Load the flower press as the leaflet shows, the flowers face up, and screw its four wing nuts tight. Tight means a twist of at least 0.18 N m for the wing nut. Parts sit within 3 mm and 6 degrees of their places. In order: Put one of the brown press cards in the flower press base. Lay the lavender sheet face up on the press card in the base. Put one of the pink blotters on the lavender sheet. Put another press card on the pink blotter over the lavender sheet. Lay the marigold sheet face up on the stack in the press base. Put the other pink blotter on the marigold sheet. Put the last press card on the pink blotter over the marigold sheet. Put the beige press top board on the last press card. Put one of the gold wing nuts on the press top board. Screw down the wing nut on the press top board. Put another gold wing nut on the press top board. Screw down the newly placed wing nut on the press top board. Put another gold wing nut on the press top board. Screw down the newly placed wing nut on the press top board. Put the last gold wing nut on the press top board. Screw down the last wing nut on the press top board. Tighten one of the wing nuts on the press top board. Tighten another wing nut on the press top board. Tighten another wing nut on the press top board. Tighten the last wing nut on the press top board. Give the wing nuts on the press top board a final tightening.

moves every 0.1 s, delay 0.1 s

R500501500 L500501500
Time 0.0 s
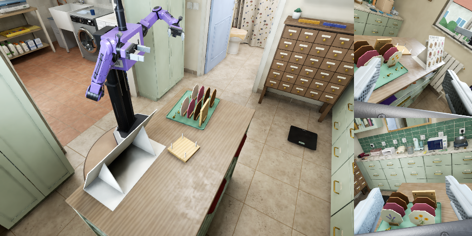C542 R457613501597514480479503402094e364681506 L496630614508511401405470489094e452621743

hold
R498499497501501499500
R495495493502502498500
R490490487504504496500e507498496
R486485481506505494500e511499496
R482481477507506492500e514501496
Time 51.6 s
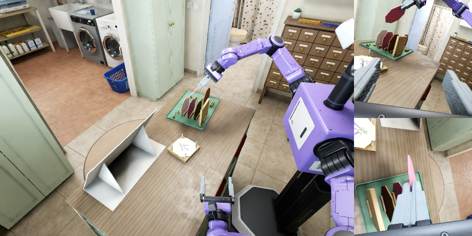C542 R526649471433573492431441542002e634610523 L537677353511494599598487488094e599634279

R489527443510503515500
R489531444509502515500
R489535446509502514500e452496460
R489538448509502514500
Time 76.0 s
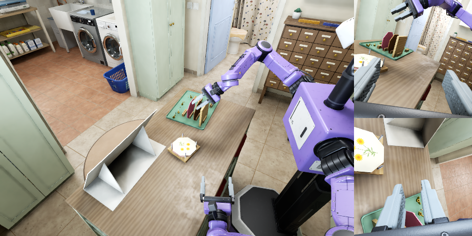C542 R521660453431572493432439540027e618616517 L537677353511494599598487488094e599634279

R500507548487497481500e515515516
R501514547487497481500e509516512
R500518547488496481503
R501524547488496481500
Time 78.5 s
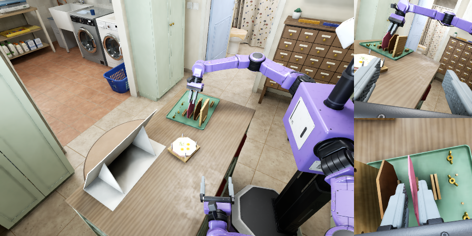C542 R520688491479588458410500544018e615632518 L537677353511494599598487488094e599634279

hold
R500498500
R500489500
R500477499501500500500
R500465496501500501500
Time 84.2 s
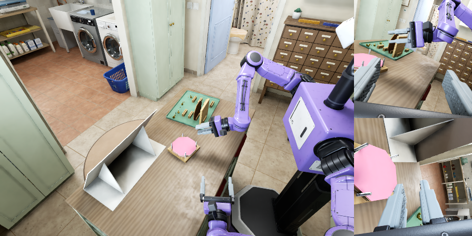C542 R523676427410543511460412525024e600614494 L537677353511494599598487488094e599634279

R504459542488497482503e542498555
R504468544488497481500
R505476545487497481500
R505486545487497481500
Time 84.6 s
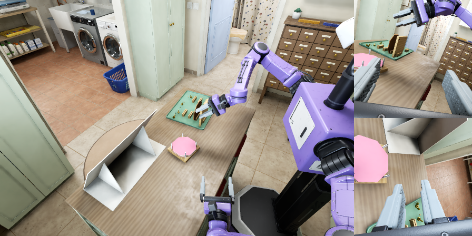C542 R525663439420560502444424534027e611613509 L537677353511494599598487488094e599634279

R505494545487497481500
R505501545487497481500
R505508545487497481504
R505514545487497481500
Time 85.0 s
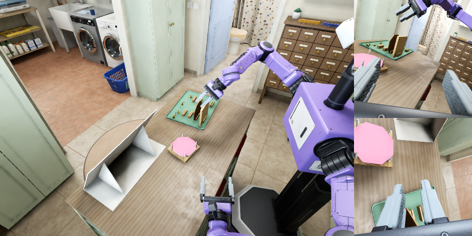C542 R527660457438577487426447542027e624618521 L537677353511494599598487488094e599634279

R506519545488497481500
R506523544488497481500
R507527544488497481500
R506530543488497482500
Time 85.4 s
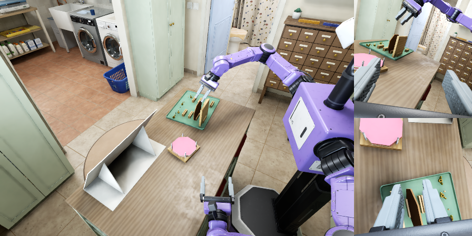C542 R528666470455586475416469545031e627622524 L537677353511494599598487488094e599634279

R506531541489497483500
R505527534491498486500
R504521525493498489500
R503512514496499494500
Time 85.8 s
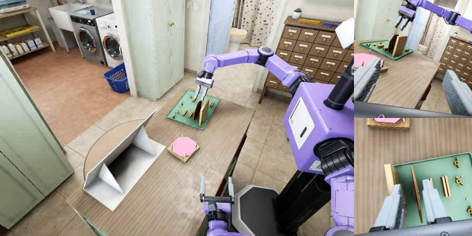C542 R531677486476588460411496545031e626628525 L537677353511494599598487488094e599634279

hold
hold
R500500500
hold
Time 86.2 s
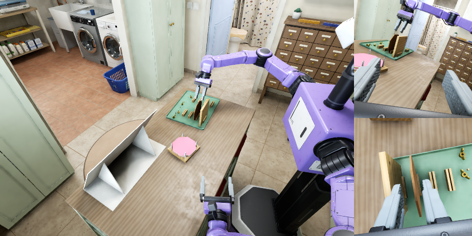C542 R531679488479588458410500544031e625628525 L537677353511494599598487488094e599634279

R499502500500500500495
R498509498
R497518495500500500495
R497524494
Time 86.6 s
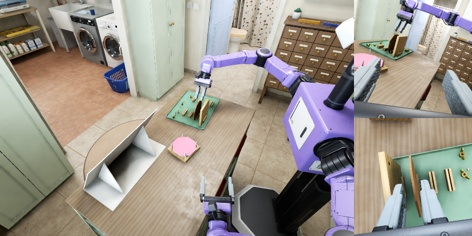C542 R531681488479588458410500544020e625629525 L537677353511494599598487488094e599634279

R496524494
R498516496
hold
R500501499500500500500
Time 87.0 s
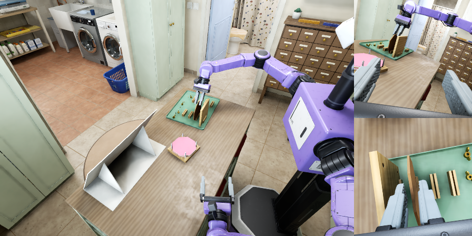C542 R529688486479588458410500544020e623631524 L537677353511494599598487488094e599634279

R500500500500500500480
hold
hold
hold
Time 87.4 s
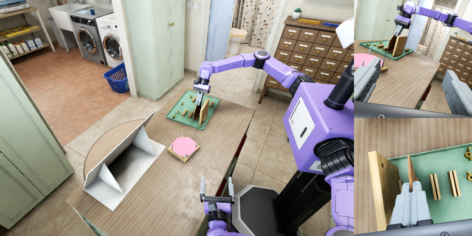C542 R530688486479588458410500544003e623631524 L537677353511494599598487488094e599634279

R500498500
R500489500
R500477500
R500464497501500501500
R499457492502501503500
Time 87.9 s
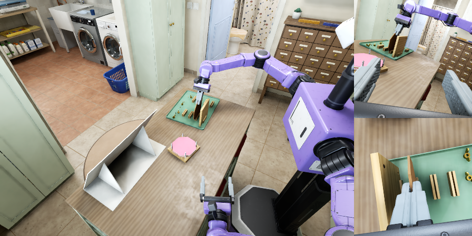C542 R529685486479588458410500544003e623630524 L537677353511494599598487488094e599634279

R496458480505502508500
R493464470508502512500
R491475461511503516500e501491498
R491485458512503518500
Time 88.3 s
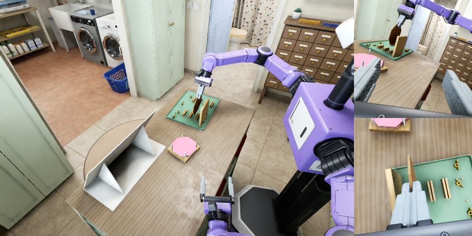C542 R528671481472589463411491546003e625625524 L537677353511494599598487488094e599634279

R491495456512504518500
R491501456512503519500
R491508456511503518500
R491512456512503519500
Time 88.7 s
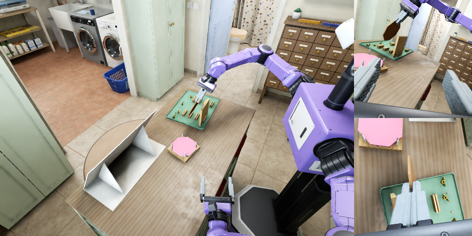C542 R525668466452585478418466546003e623622522 L537677353511494599598487488094e599634279

R491515456511504518500
R491517457512504519500
R491519457512504518500
R491520456512503519500e464500465
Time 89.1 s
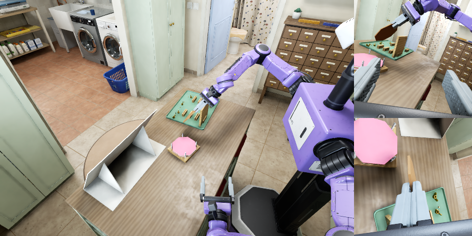C542 R521673449432573493432440542003e612619513 L537677353511494599598487488094e599634279

R491521456512503519500
R492522456512503519500
R492522456512504519500
R493523456512504518500
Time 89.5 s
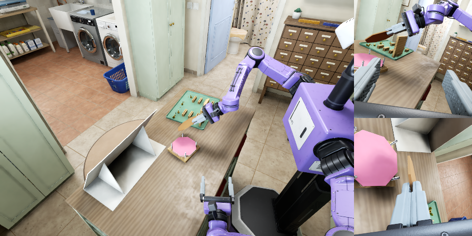C542 R518681433417556505449421534003e599620497 L537677353511494599598487488094e599634279

R493523457512504518500
R493522460511504517500
R494519466509504515500
R496514474507503512500
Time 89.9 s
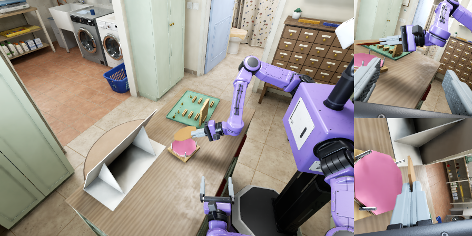C542 R516688420409538514466409525003e591622479 L537677353511494599598487488094e599634279

R498508486505502507500
hold
R500501500
hold
